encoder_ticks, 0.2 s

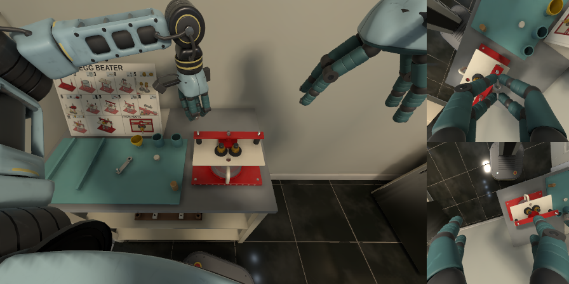R joints 152 29 -120 94 -38 95 142, 403 -118 420, 0 0 -100, 0 100 0, 112, tips 19 -66 131, 19 66 131, -19 66 131, -19 -66 131. L joints 111 47 -99 103 -74 93 102, 463 183 258, 0 -2 -100, 68 73 -1, 0, tips 19 8 130, 19 -7 131, -19 -7 131, -19 7 131. Torso joints 731. Base. Camera 126 24 585, 60 19 -78, 30 -95 0
3778,2374,680,3114,1611,3124,3666,112,19,-66,131,19,66,131,-19,66,131,-19,-66,131,3316,2586,927,3218,1208,3109,3210,0,19,8,130,19,-7,131,-19,-7,131,-19,7,131,731,0,0,2048

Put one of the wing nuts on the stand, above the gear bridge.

3777,2373,680,3114,1611,3124,3666,112,19,-66,131,19,66,131,-19,66,131,-19,-66,131,3304,2586,917,3224,1195,3093,3213,0,18,-2,126,19,8,123,-19,8,123,-19,-8,124,731,0,0,2048
